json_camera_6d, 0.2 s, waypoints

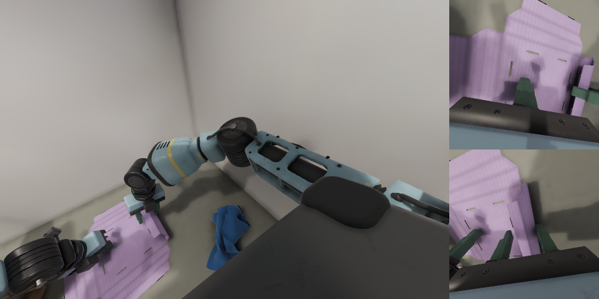R -281 244 555, -17 83 53, 72 -26 64, 49. L -387 323 496, 1 43 90, 74 -61 28, 0. Base. Camera 583, 0 -76 -65
{"right": {"position": [-0.281, 0.244, 0.555], "rotation": [-0.671, -0.489, 0.558, 0.723, -0.263, 0.639], "gripper": 0.049}, "left": {"position": [-0.387, 0.323, 0.496], "rotation": [-0.670, -0.668, 0.324, 0.743, -0.607, 0.282], "gripper": 0.000}, "base": [0.000, 0.000, 0.000]}

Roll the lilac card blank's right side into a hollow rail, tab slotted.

{"right": {"position": [-0.289, 0.246, 0.551], "rotation": [-0.671, -0.488, 0.557, 0.718, -0.242, 0.653], "gripper": 0.048}, "left": {"position": [-0.387, 0.333, 0.507], "rotation": [-0.671, -0.665, 0.328, 0.741, -0.609, 0.281], "gripper": 0.000}, "base": [0.000, 0.000, 0.000]}
